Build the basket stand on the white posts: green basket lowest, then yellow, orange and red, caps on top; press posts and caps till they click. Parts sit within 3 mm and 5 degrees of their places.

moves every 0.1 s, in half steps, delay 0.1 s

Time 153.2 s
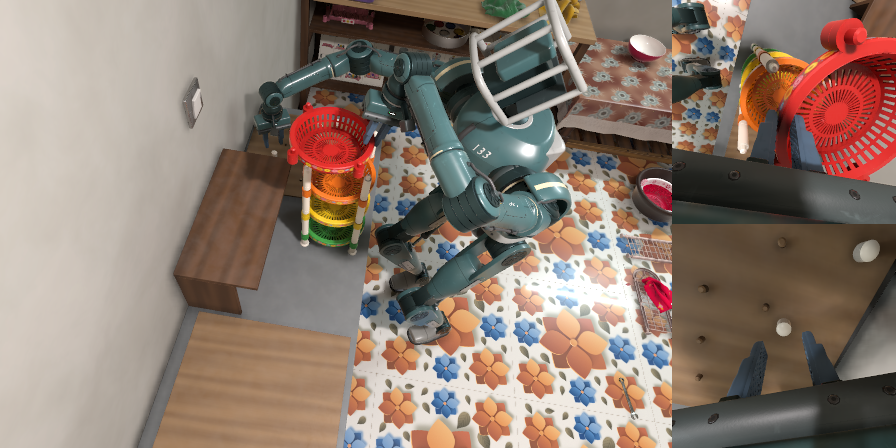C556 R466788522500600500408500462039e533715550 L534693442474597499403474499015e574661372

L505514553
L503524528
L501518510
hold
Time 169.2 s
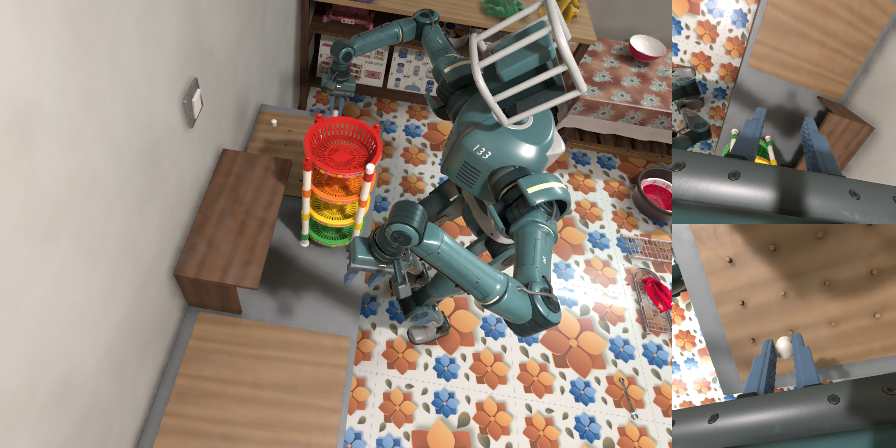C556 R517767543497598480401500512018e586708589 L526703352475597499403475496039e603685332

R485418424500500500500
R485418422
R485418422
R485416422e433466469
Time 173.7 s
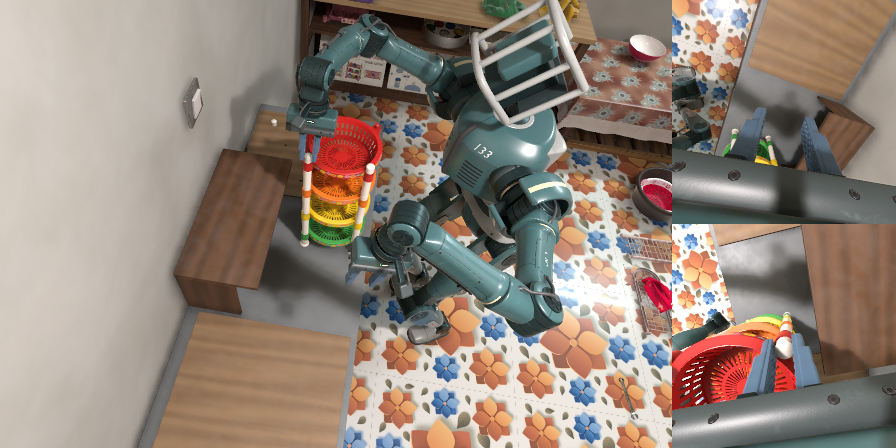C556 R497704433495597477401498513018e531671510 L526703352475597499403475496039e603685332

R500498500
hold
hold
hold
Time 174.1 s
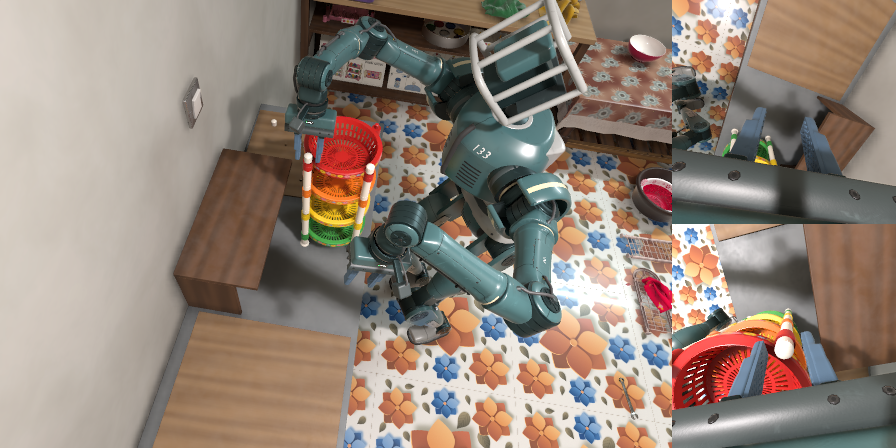C556 R497704433497598480401500513039e531671508 L526703352475597499403475496039e603685332

hold
R500496500
R500480500
R498464504
R494462516500504500500
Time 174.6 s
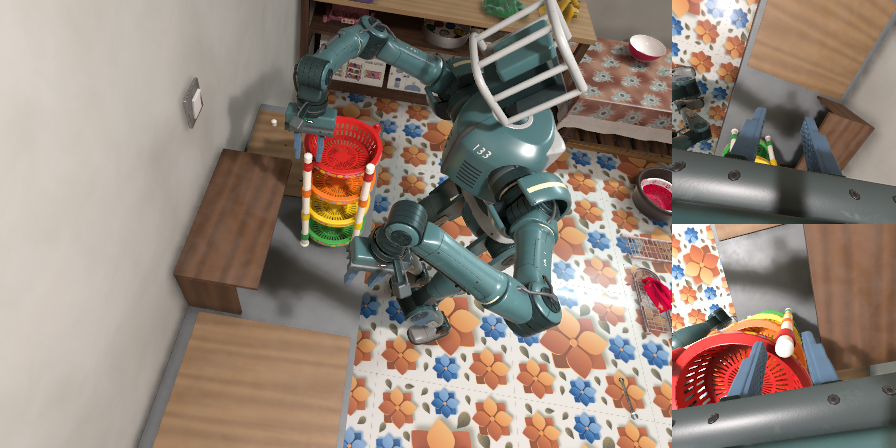C556 R497702433498598480401500513039e531670508 L526703352475597499403475496039e603685332

R491472529500508500500e508484517
R488490541500510500500e505490533
R487502551500512500500
R481510569500520500500
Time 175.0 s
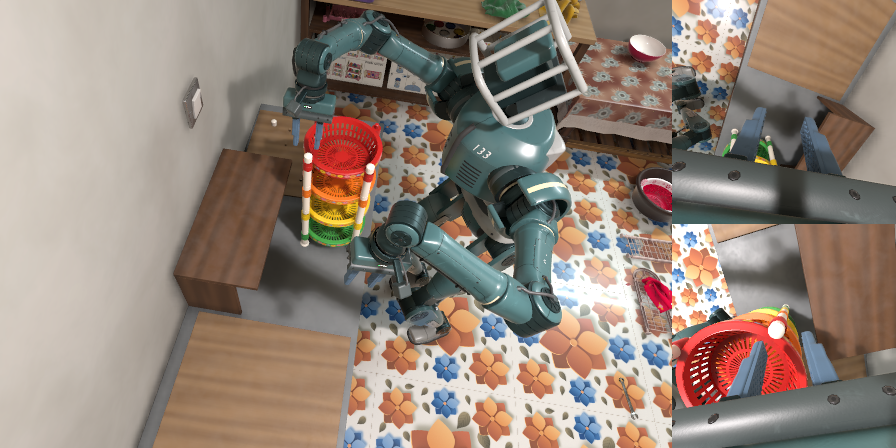C556 R496696438497598480401500517039e533667511 L526703352475597499403475496039e603685332

R476516586500528500500
R472524600500528500500e506512585
R472530606500526500500e510516585
R472540604500524500500e512522584
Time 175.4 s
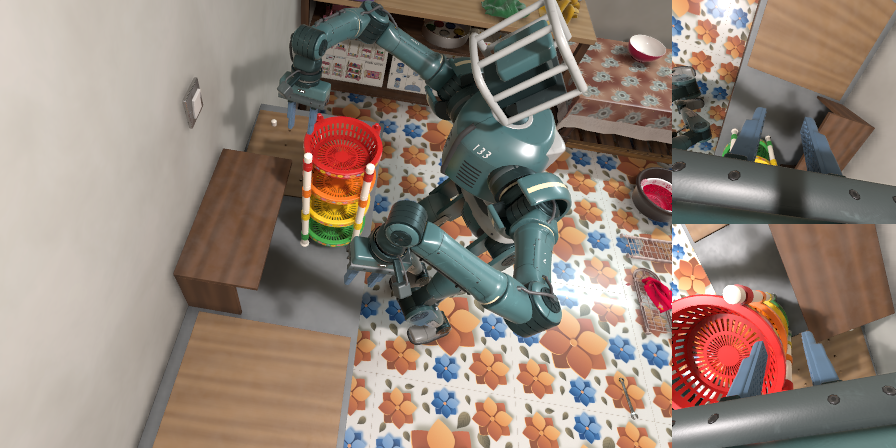C556 R491700455493598480406500533039e533669525 L526703352475597499403475496039e603685332

R473550596500524500500
R476558584502526500500
R478562578502530500500
R478568578500530500500
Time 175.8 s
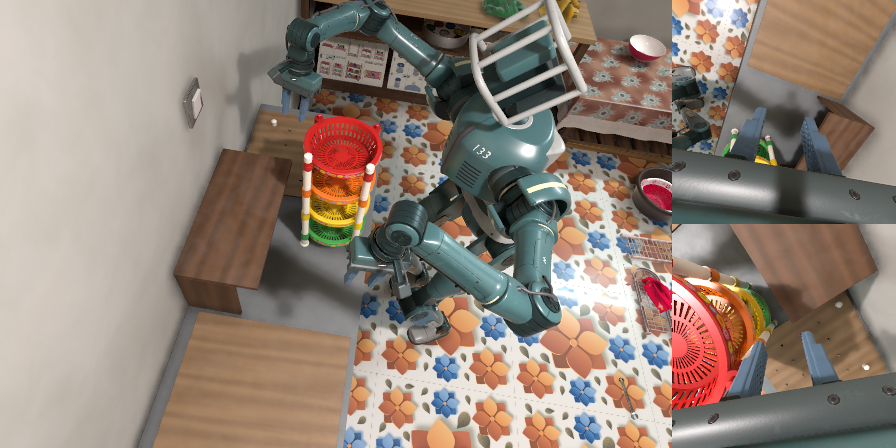C556 R485709475490598482413500550039e535675542 L526703352475597499403475496039e603685332

R478574584500528500500e519534558
R477578588500526500500e521536556
R478576586500524500500e523536552
R478576584500524500500e520536544
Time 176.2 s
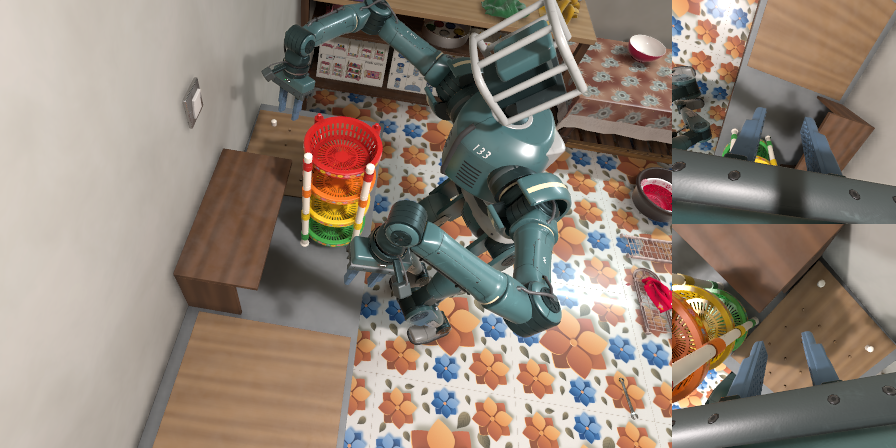C556 R480724492486598485426500567039e539683554 L526703352475597499403475496039e603685332

R476576586500524500500e522532540
R475576588500526500500
R477574588500526500500
R477578588500526500500
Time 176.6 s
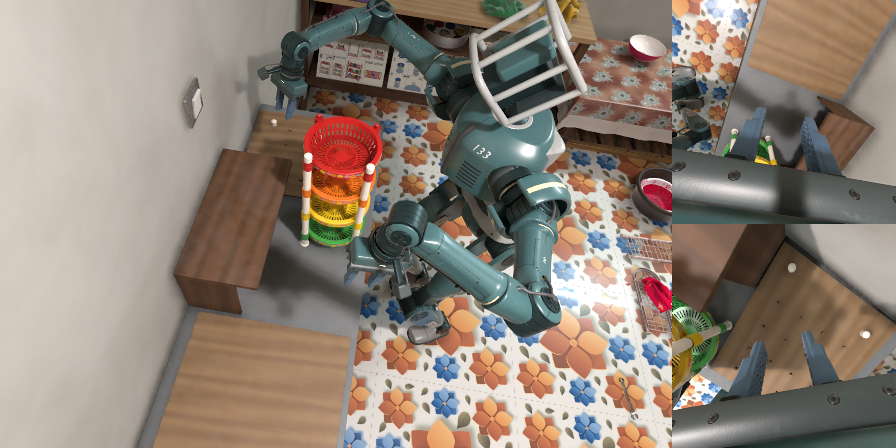C556 R475740510484598487439500579039e544690563 L526703352475597499403475496039e603685332

R476576586500524500500
R476576586502524500500
R477576588502526500500
R477576588500526500500e507520509
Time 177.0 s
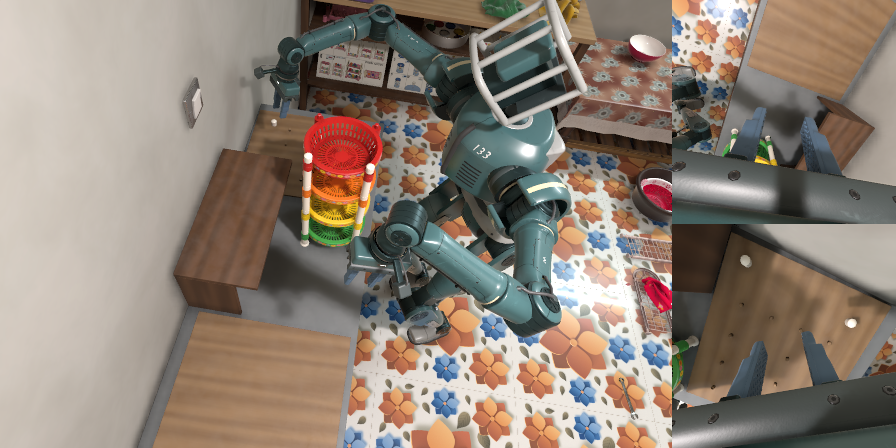C556 R470756528482598491454500589039e547697568 L526703352475597499403475496039e603685332

R476576586500526502500
R476576586500526502500
R478576586500526500500
R478568578500524500500
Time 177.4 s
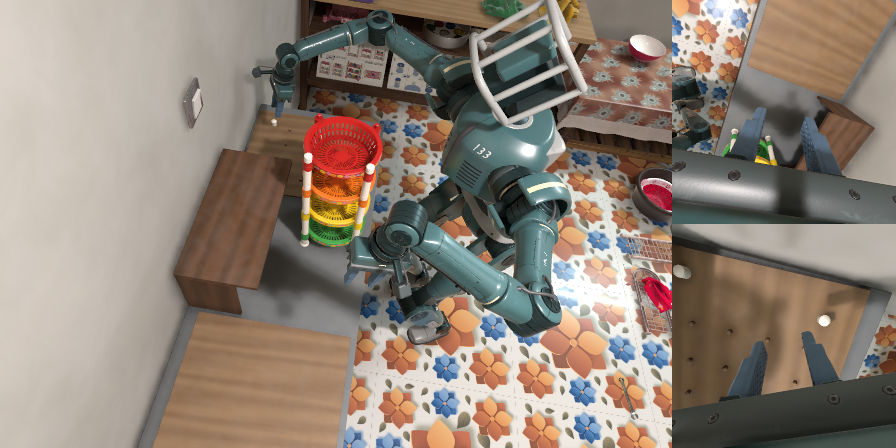C556 R466772547480598494472500596039e547702569 L526703352475597499403475496039e603685332

R482558565502522502500
R488548545502514502500
R494538525
R497522510500500500500
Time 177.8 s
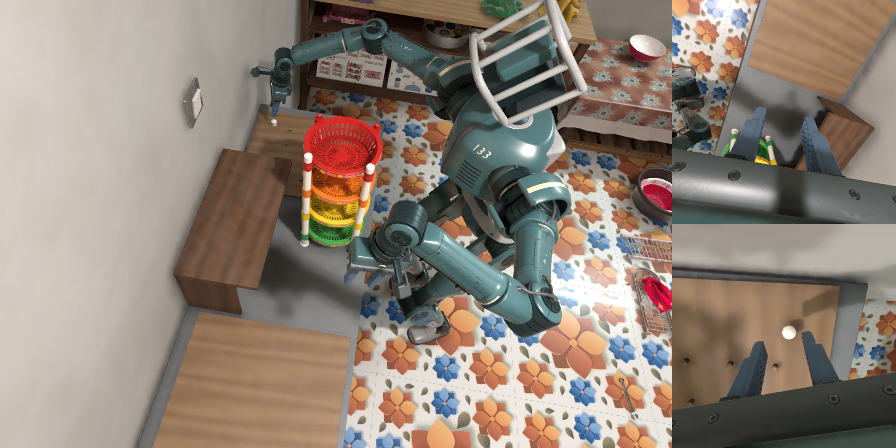C556 R462785561480598497486500599039e544708566 L526703352475597499403475496039e603685332

hold
hold
hold
hold
R498514496
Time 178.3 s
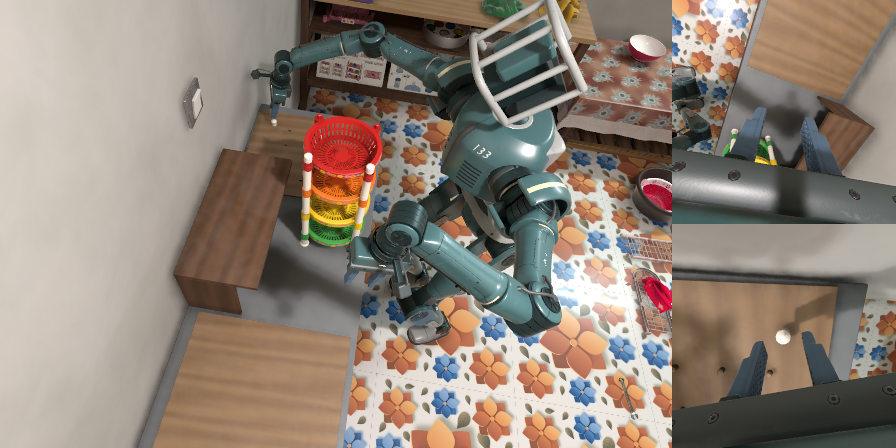C556 R462788562480598497486500599039e544709565 L526703352475597499403475496039e603685332

R499530494
R499542494
R498546498e486516483
R498542498
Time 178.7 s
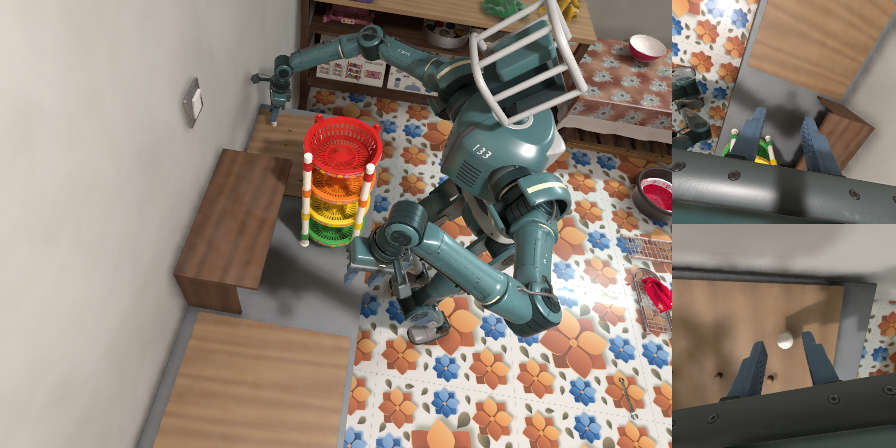C556 R461793561480598498486500599039e542712563 L526703352475597499403475496039e603685332

R500530500
R502516500
hold
hold
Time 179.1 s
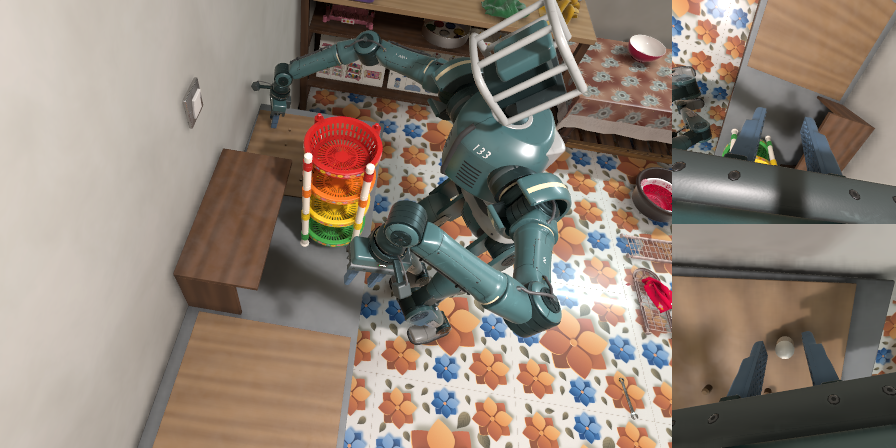C556 R461800561480598497486500599039e541715561 L526703352475597499403475496039e603685332

R500500500500500500460
hold
hold
hold
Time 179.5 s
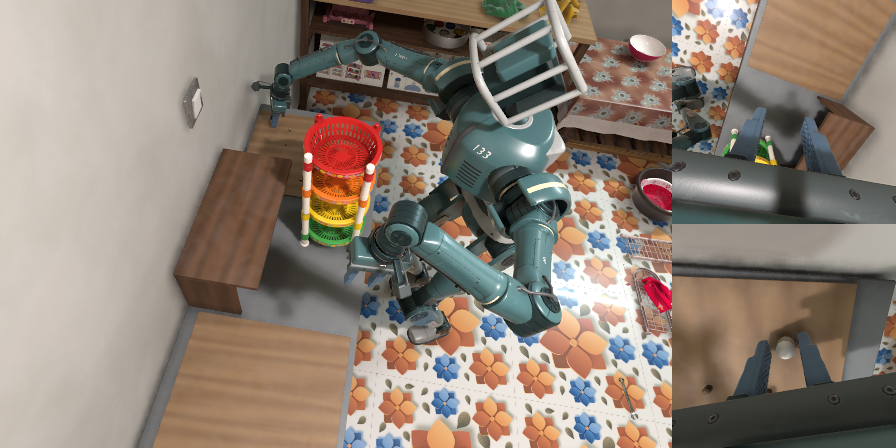C556 R461800561480598497486500599026e541715561 L526703352475597499403475496039e603685332

hold
hold
R500498500
R502480498
R505460492
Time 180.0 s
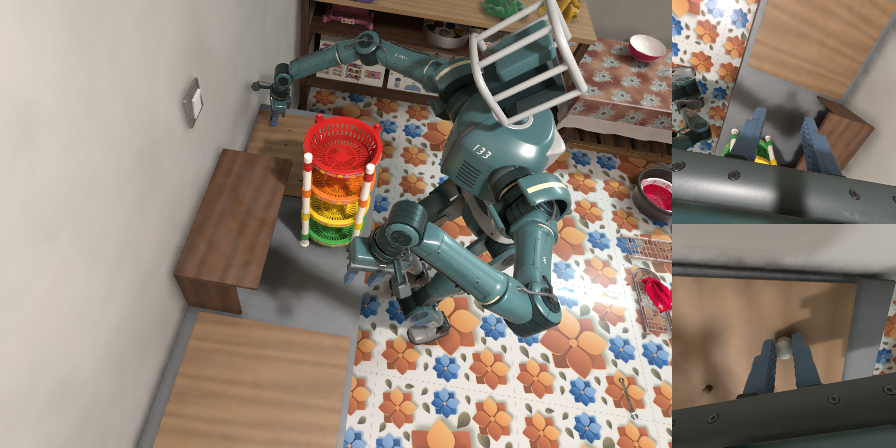C556 R461800561480598497486500599018e541714561 L526703352475597499403475496039e603685332

R518436478
R532424463
R543418448
R550420439
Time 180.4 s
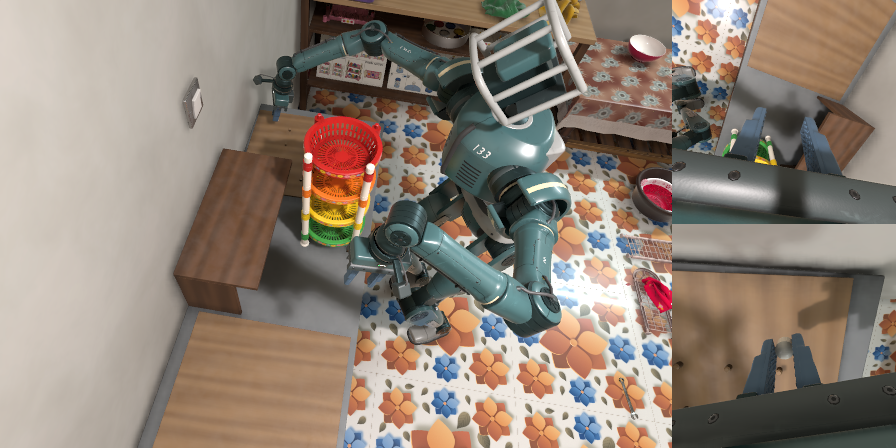C556 R465788557479598498486500599018e546708567 L526703352475597499403475496039e603685332

R554422435
R554424435
R553422433e525476516
R552424435
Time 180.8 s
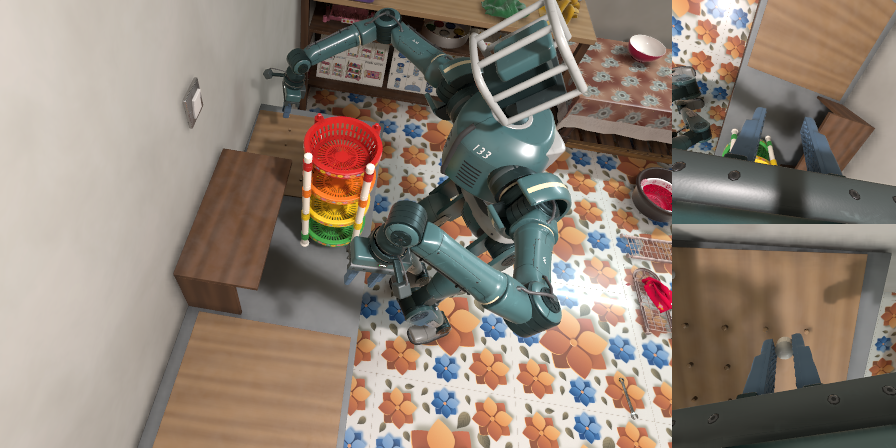C556 R475771544479598497486500599018e554702575 L526703352475597499403475496039e603685332

R552424435
R552424435
R552424435
R553422433
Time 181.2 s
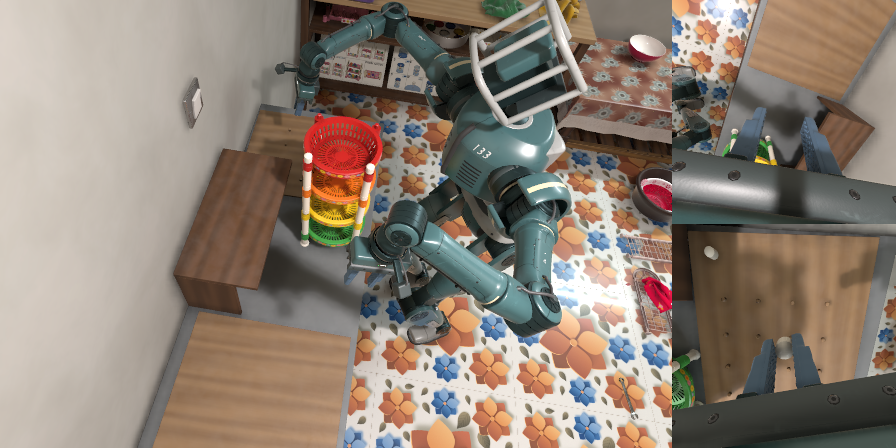C556 R486755530479598497486500599018e558698577 L526703352475597499403475496039e603685332

R552424435
R552424435500500500500
R552424435e486464483
R552424435e482456476
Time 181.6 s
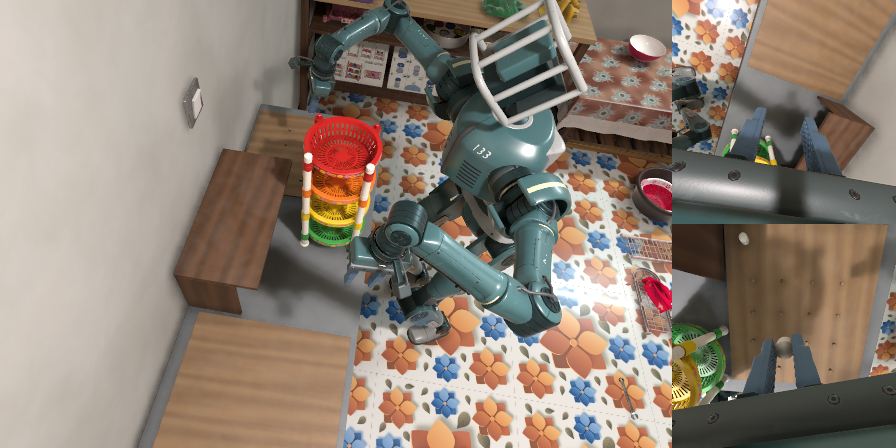C556 R498739517479598497486500599018e557694575 L526703352475597499403475496039e603685332

R552422435
R551424435
R551424435
R552424435
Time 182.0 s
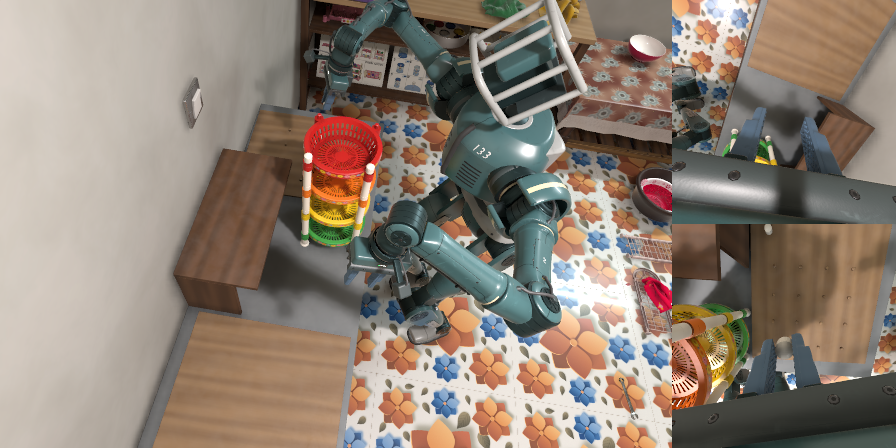C556 R509723503479598497486500599018e553685570 L526703352475597499403475496039e603685332

R552424435
R553426433e487436449
R553432431500502500500
R557438429
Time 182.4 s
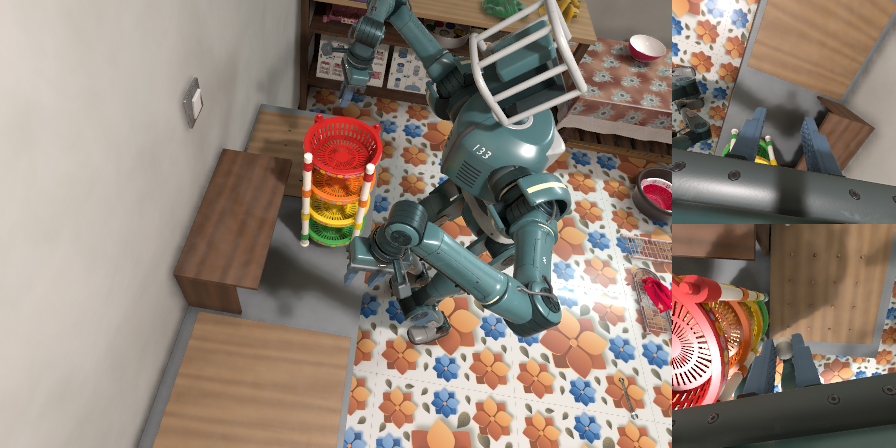C556 R520707489479598497486500599018e549673561 L526703352475597499403475496039e603685332

R559444425
R562450424
R557458429e502446436
R546468442e507456446
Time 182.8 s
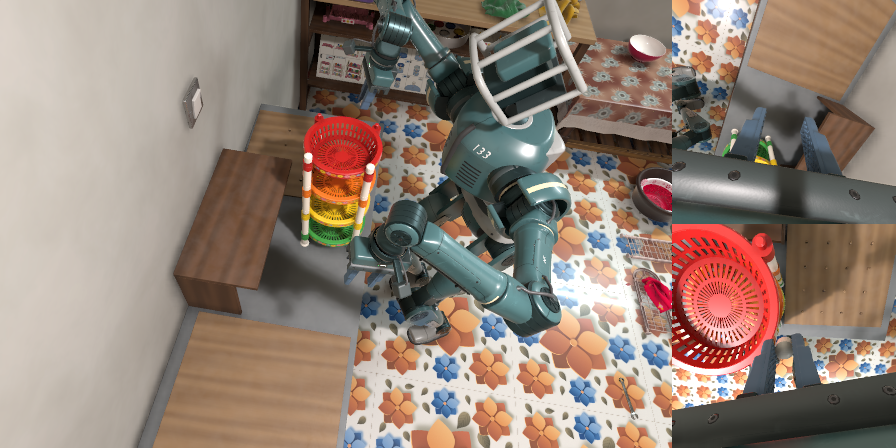C556 R533695474479598497487500599018e547661547 L526703352475597499403475496039e603685332

R530488461
R516506479
R507508493
R502504498
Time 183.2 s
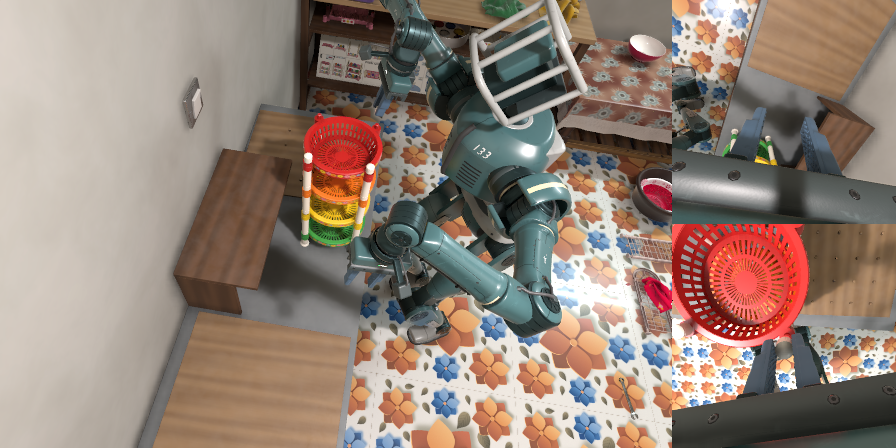C556 R540692465479598497487500599018e548655539 L526703352475597499403475496039e603685332

hold
hold
R500516502
R500532504
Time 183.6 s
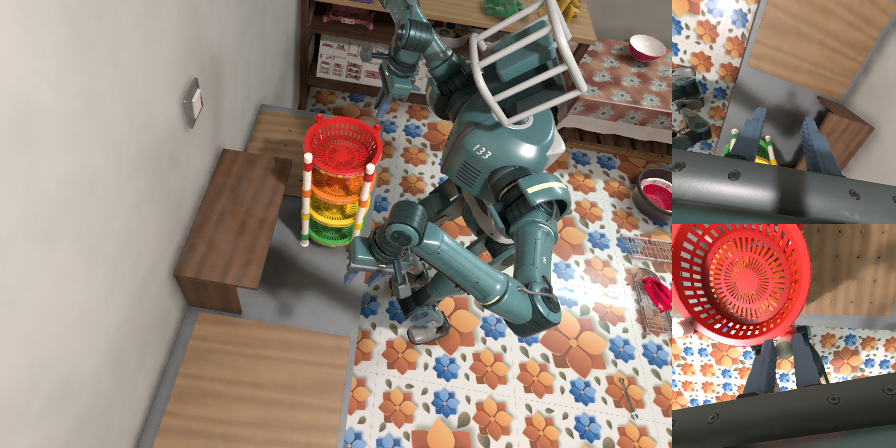C556 R540692464480598497487500599018e548655539 L526703352475597499403475496039e603685332

R499538506
R497534506
R500528502
R500526500
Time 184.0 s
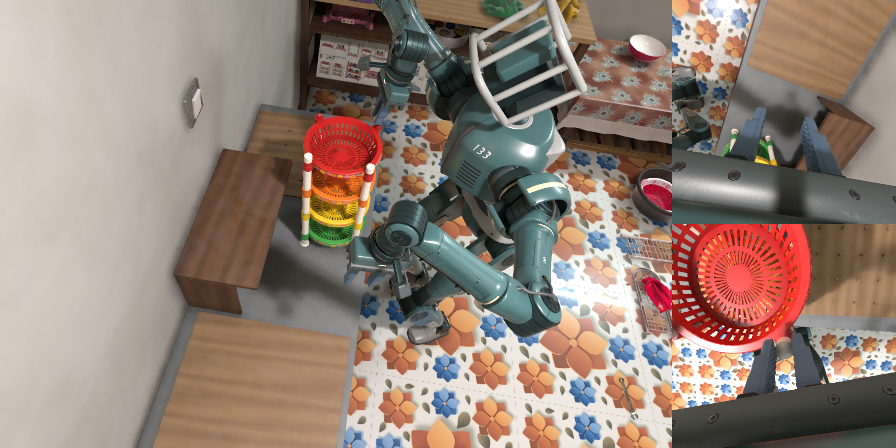C556 R540700465480598497487500599018e546658541 L526703352475597499403475496039e603685332

R500526500
R500528500
R500528500
R500532500
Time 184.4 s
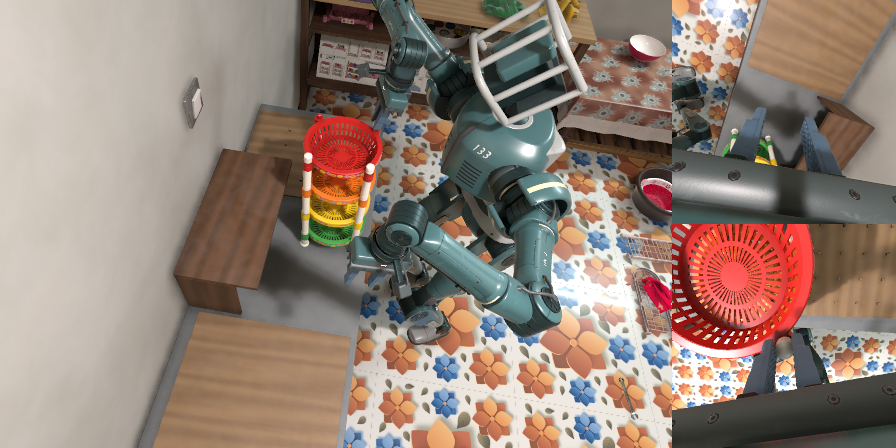C556 R540703465479598497487501599018e545659541 L526703352475597499403475496039e603685332

R498534500
hold
hold
R498516500e502500500
R498502500502498496521
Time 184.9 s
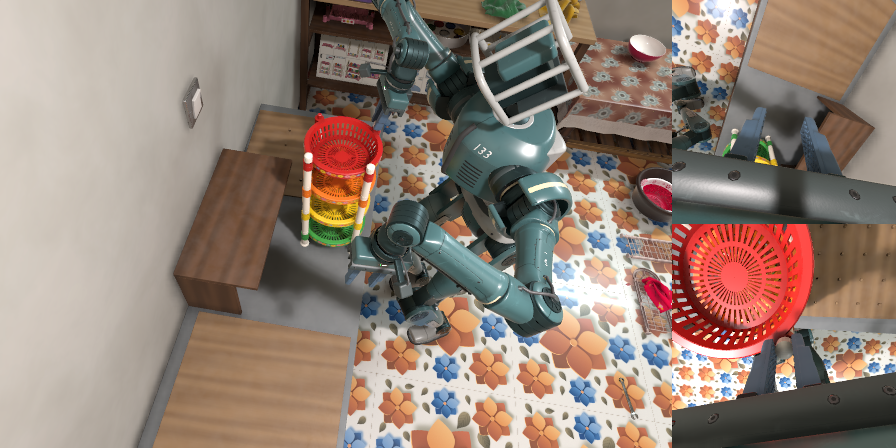C556 R540704465478597496487501599018e545659541 L526703352475597499403475496039e603685332

R498498500
hold
hold
R500498500
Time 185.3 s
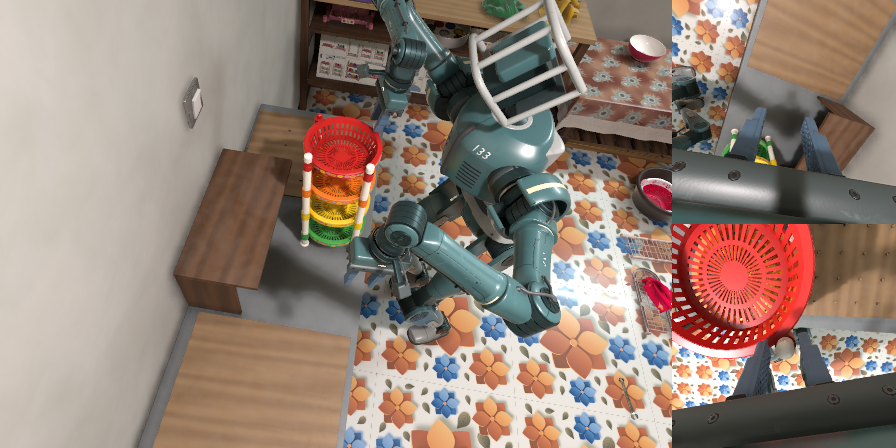C556 R540704465480598497486500599036e546659541 L526703352475597499403475496039e603685332

hold
R498496500
R496480502
R487466505
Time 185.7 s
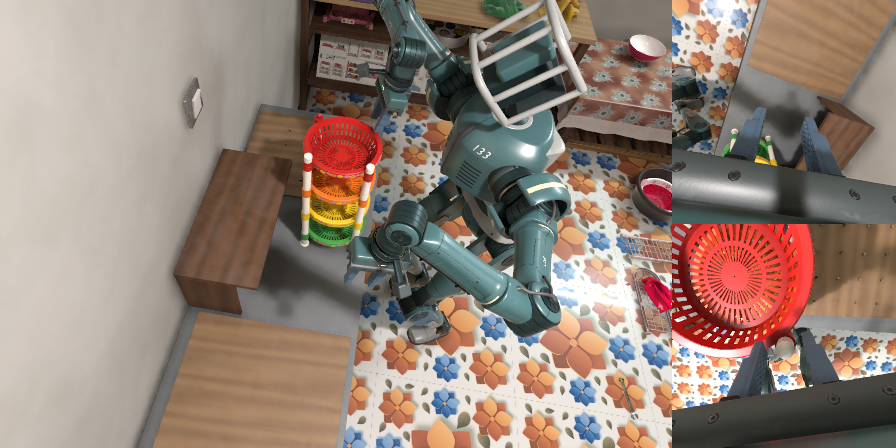C556 R540703465480598497486500599039e546659541 L526703352475597499403475496039e603685332

R471466511500496504500
R448476517497492508500
R423490525495488510500
R403500531495486512500e495532536
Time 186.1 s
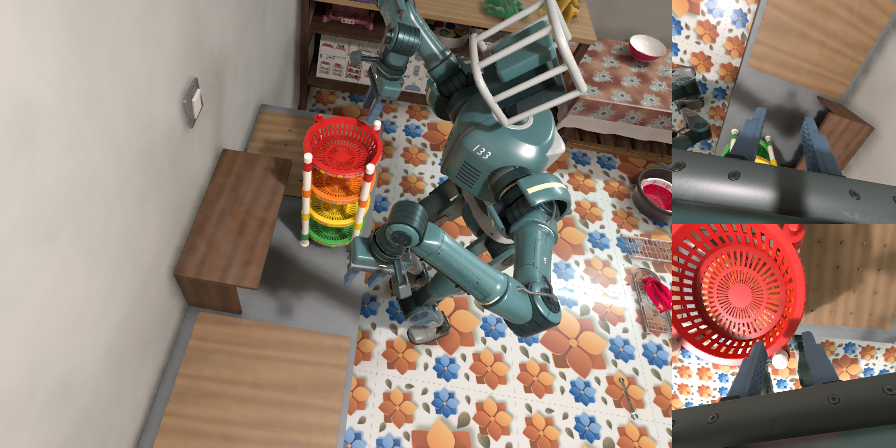C556 R532697468476597495482501598039e546659543 L526703352475597499403475496039e603685332

R392506536497486514500e495534536
R390506536497486514500e495534532
R388508535495484514500
R390514536495484514500
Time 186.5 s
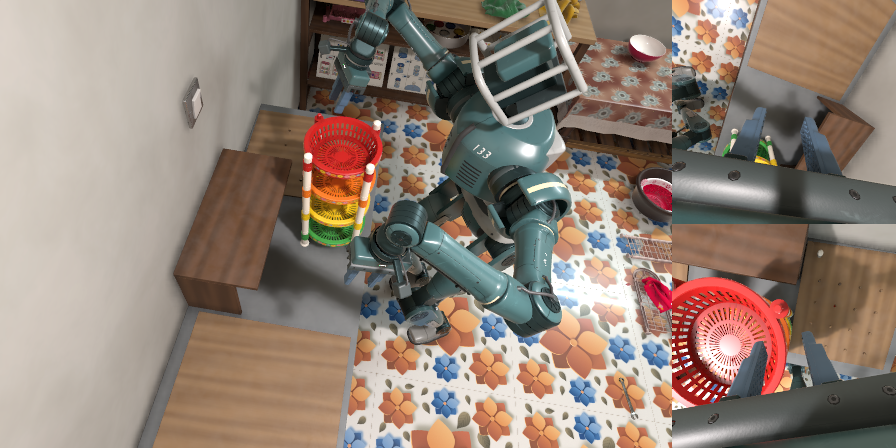C556 R510697475469594489472502596039e545666550 L526703352475597499403475496039e603685332

R396530534495486514500
R405548531495488514500
R413566528497488512500
R421578525497488510500e496540520
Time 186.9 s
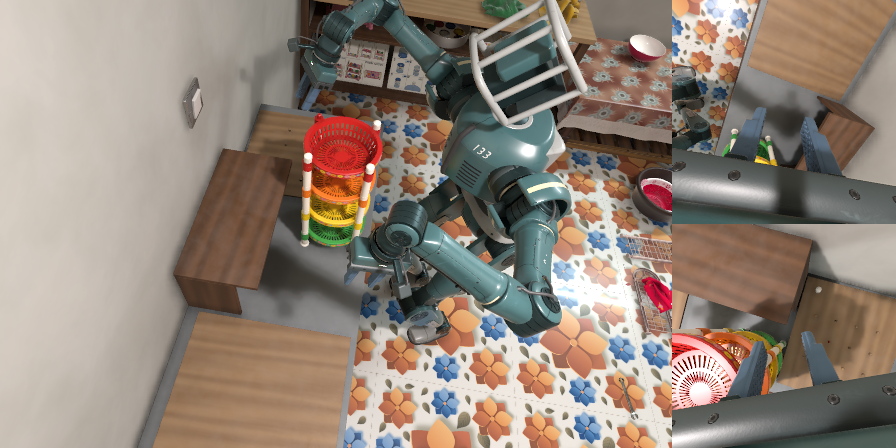C556 R489705482462591482463503593039e543676555 L526703352475597499403475496039e603685332

R427582523495488510500
R427584523495490510500
R427582523497490510500
R428582521497490510500
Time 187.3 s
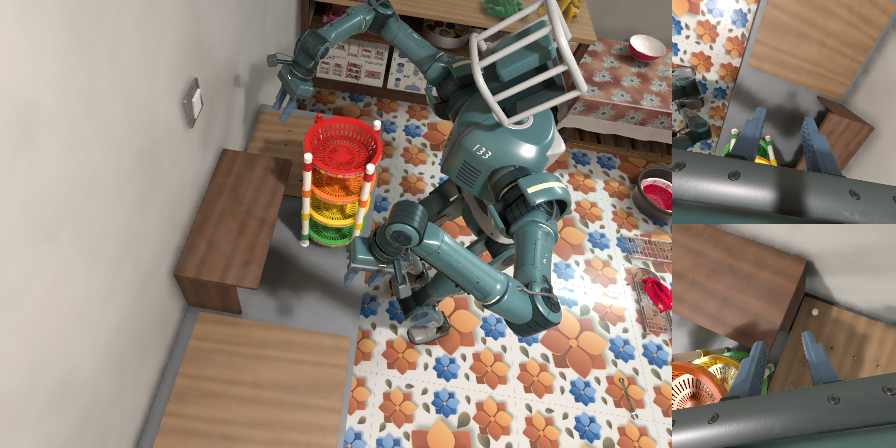C556 R473722487458588477455502589039e541685558 L526703352475597499403475496039e603685332

R427582523495490510500
R427582523495490510500e488534495
R430584521495490510500
R436582518497490510500
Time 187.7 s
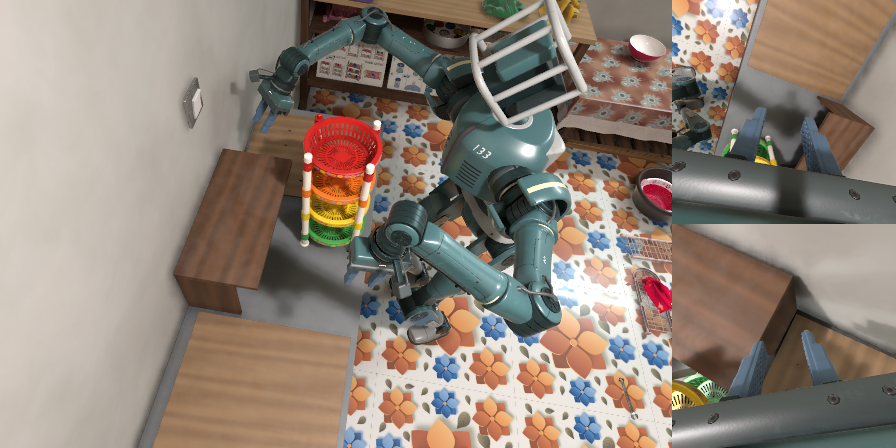C556 R458739492454584472449501586039e539693558 L526703352475597499403475496039e603685332

R452576514497492508500
R469562507
R480556504498498502500
R483560504500498502500
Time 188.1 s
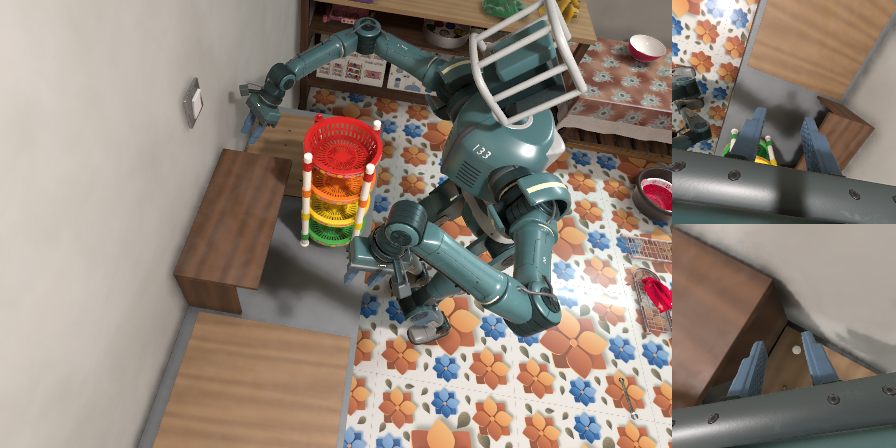C556 R448754495452582468445500583039e536701556 L526703352475597499403475496039e603685332

R488580503500498502500e491528489
R492598501e490532483
R496606502
R500600500
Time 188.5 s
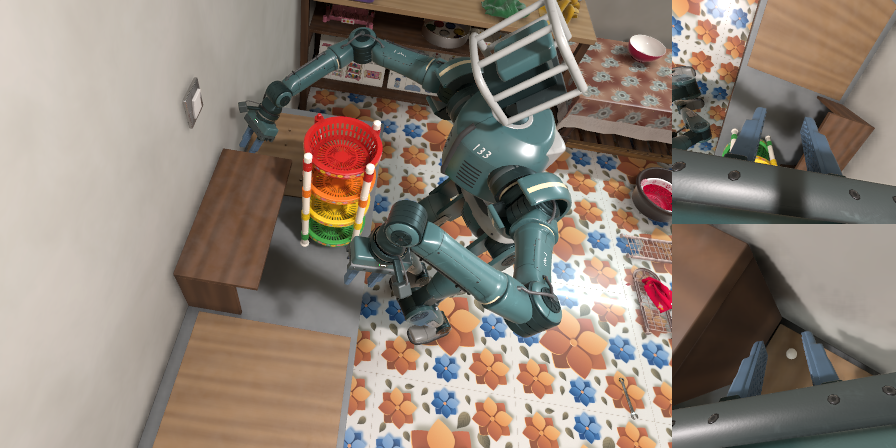C556 R446772496451581468444499583039e534707553 L526703352475597499403475496039e603685332

R500578500
R500552500
R500526500
hold
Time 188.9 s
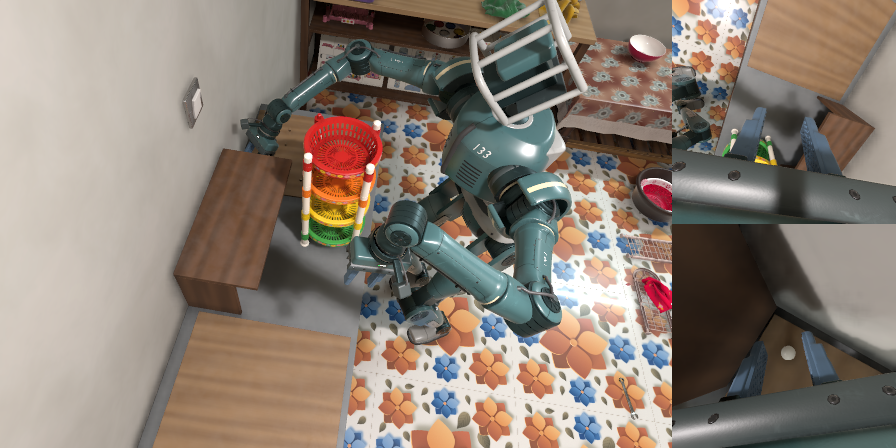C556 R446787496451581468444499583039e533715549 L526703352475597499403475496039e603685332

hold
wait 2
R500514500498500500500
R500530498
R502544498
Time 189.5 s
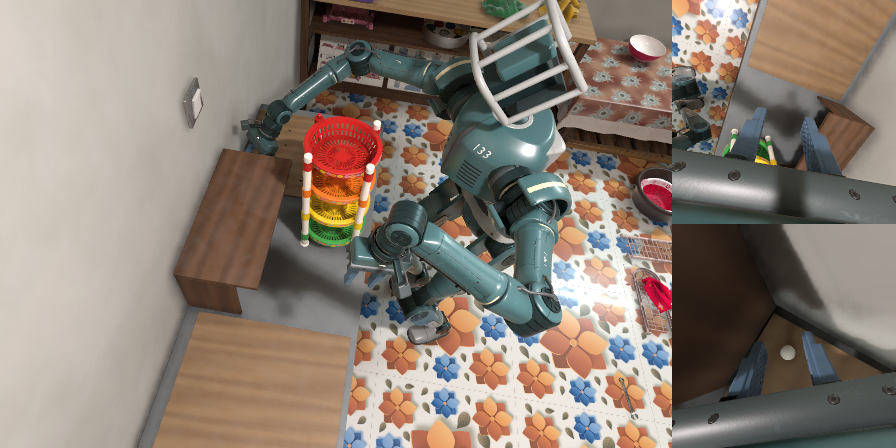C556 R446788496451581467444500583039e533716549 L526703352475597499403475496039e603685332

R502546498
R502540500
R500530500
R500518500
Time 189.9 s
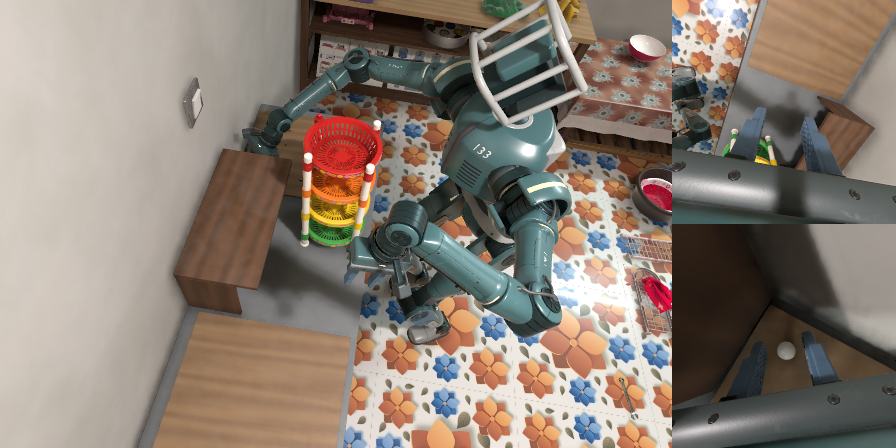C556 R446797496451581467444500583039e533721547 L526703352475597499403475496039e603685332

hold
hold
R500500502500500500460
hold
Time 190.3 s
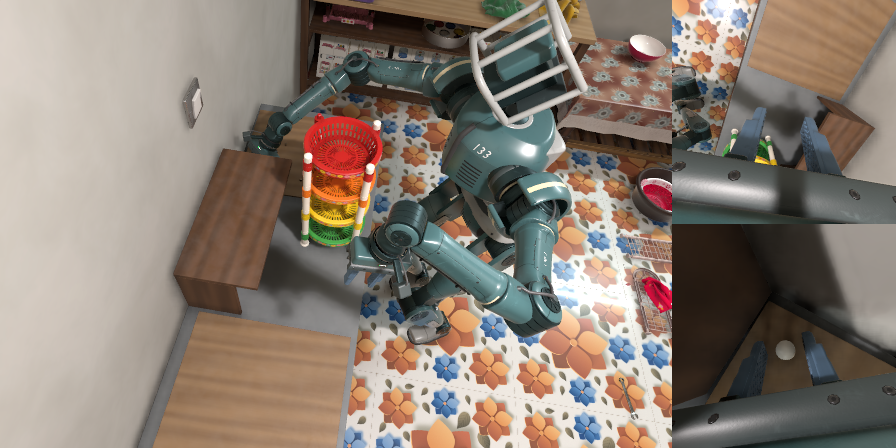C556 R446799496451581467444500583039e532722546 L526703352475597499403475496039e603685332

hold
hold
hold
hold
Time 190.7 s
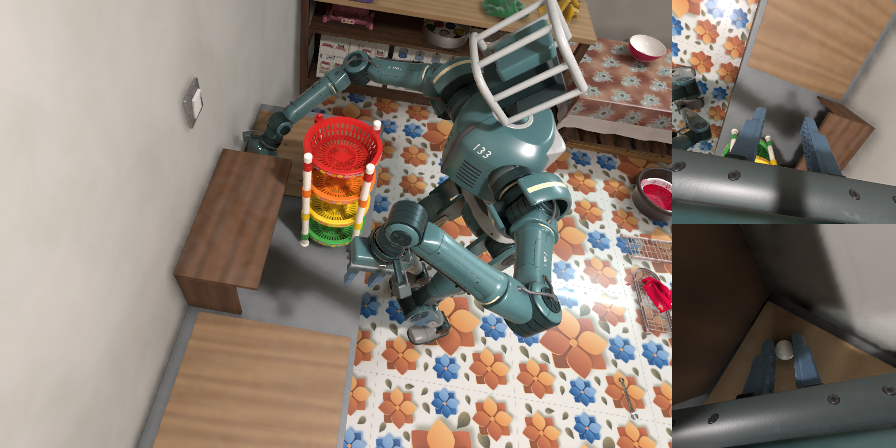C556 R446799496451581467444500583019e533722546 L526703352475597499403475496039e603685332

R500496500
R500478500e497482506
R500456500e501468514
R500426500e504458522
R500404498e506452525
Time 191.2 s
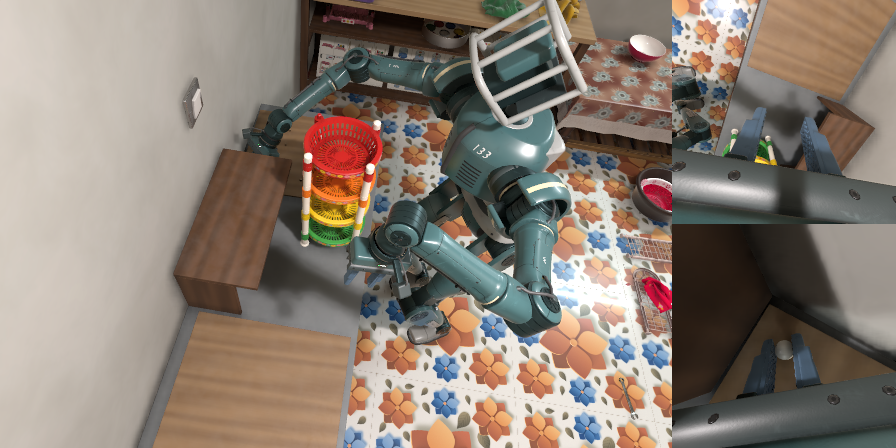C556 R446795496451581467444500583018e532719547 L526703352475597499403475496039e603685332

R498390500e508450525
R500388500e510450523
R502388498e510452521
R504392498500498500500e509456515
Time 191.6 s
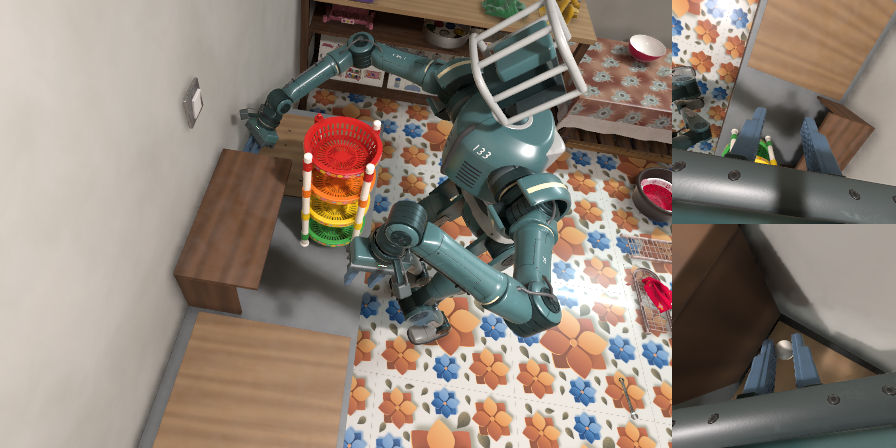C556 R446773496451581467444500583018e534709553 L526703352475597499403475496039e603685332

R506408497e507466511
R509422495500496500500e507470509
R521426490500496500500
R534418483500494500500
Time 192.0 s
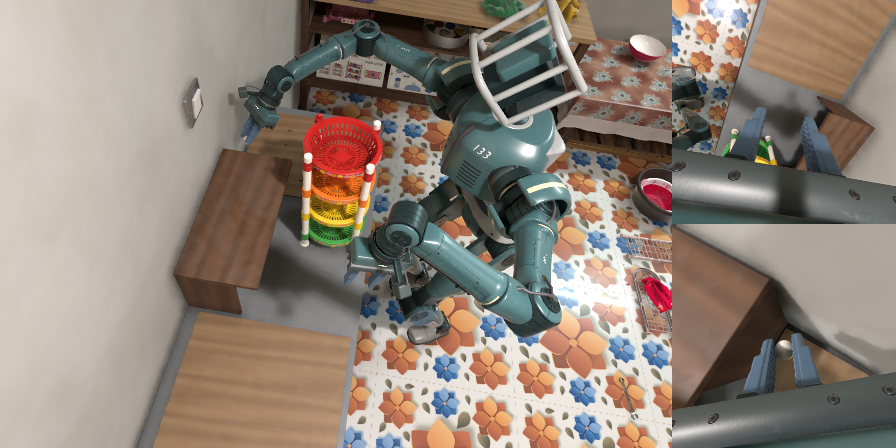C556 R448754495452581466443500582018e536701555 L526703352475597499403475496039e603685332

R548418477500486500500
R557422471500476500500
R565422470500472498500
R572418467500474498500e519470516
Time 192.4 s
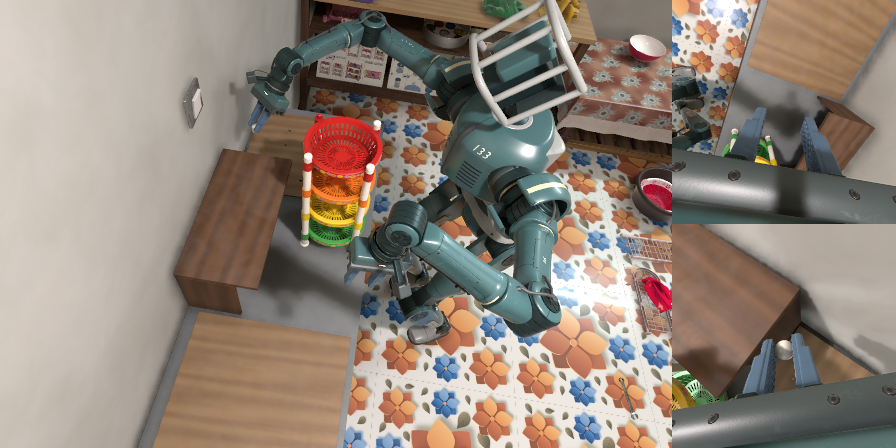C556 R457737491455581462435500576018e539696559 L526703352475597499403475496039e603685332

R574414465500474500500
R574416467500474500500
R572418467498476498500
R572418467500476498500
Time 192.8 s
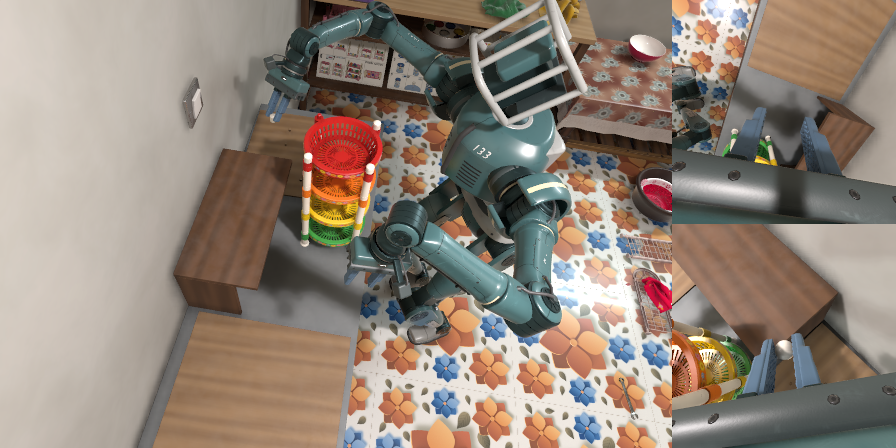C556 R472719484463581454422500562018e543690562 L526703352475597499403475496039e603685332

R569420468500474500500
R567424468500472500500e505470494
R570428467500474498500
R572432467500478498500
